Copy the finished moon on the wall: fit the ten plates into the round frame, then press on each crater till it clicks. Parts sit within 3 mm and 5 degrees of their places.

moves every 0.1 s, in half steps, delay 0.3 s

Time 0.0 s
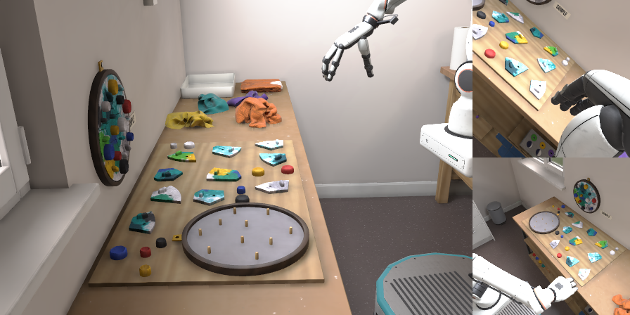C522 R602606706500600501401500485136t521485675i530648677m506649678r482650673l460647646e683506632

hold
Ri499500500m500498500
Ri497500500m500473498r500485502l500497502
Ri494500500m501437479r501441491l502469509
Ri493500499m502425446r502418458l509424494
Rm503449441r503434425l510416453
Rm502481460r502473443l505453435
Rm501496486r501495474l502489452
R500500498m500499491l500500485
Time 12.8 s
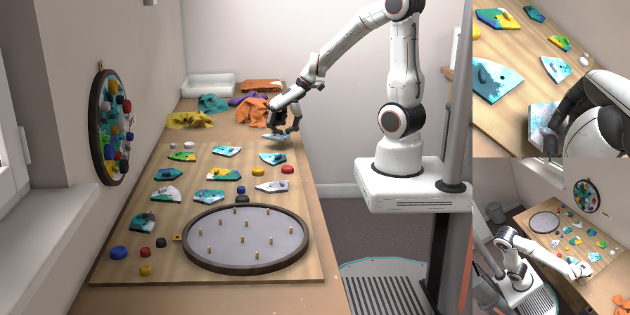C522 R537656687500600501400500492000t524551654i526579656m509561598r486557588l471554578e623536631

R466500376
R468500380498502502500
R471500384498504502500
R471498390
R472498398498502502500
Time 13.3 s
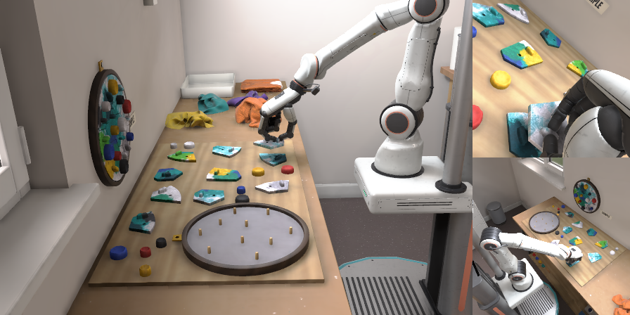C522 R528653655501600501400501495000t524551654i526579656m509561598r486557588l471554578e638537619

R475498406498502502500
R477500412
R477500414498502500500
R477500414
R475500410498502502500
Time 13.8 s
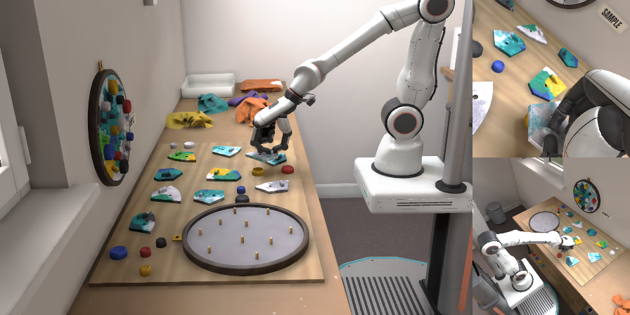C522 R521653627500600502400500497000t524551654i526579656m509561598r486557588l471554578e643537623

R474500404498504502500
R474500398
R469500388496504500500
R466500378
R466500372498504502500
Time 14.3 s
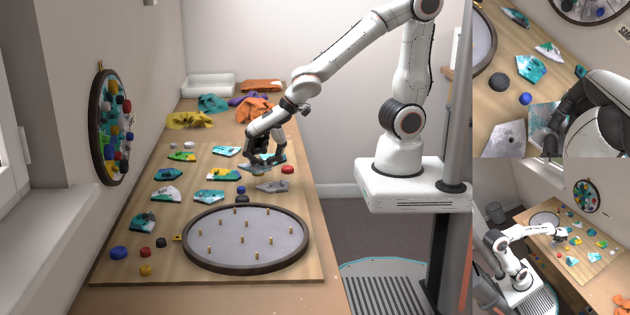C522 R514653602500600502400500500000t524551654i526579656m509561598r486557588l471554578e635536627

R466502374
R466504374498502500500
R469510386496502500500
R477518414496502502500
R486522449
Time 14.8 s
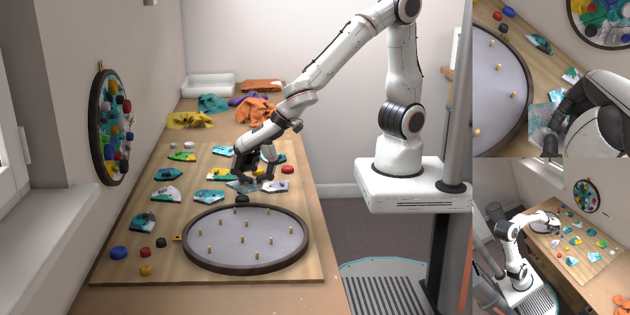C522 R505653569500600502400500503000t524551654i526579656m509561598r486557588l471554578e616537619

R494516478
R498508498
R502502504498500500500
R502498504
hold
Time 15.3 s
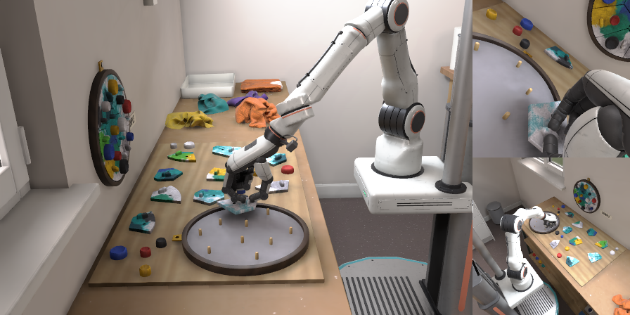C522 R500658551500600501400500504000t524551654i526579656m509561598r486557588l471554578e604541608

hold
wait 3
R502496504
hold
hold
hold
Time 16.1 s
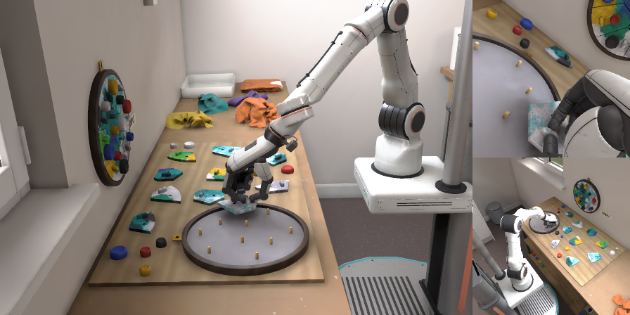C522 R500658551500600500400500504000t524551654i526579656m509561598r486557588l471554578e604541608

hold
R502500502498502502500
R502504502498504504500
R502508502498502504500
R502510502
R502510502
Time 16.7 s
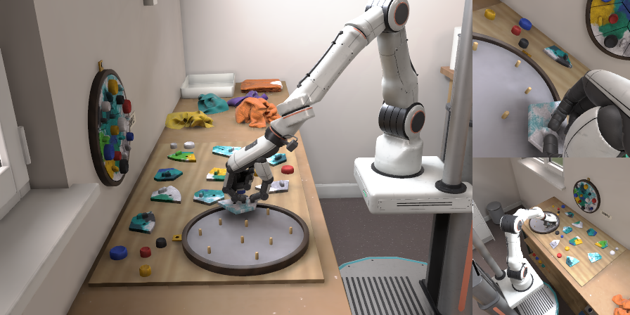C522 R500659552499600500400499505000t524551654i526579656m509561598r486557588l471554578e605541608

R500508502
R500510502
R502510502
R502510502
R502508502
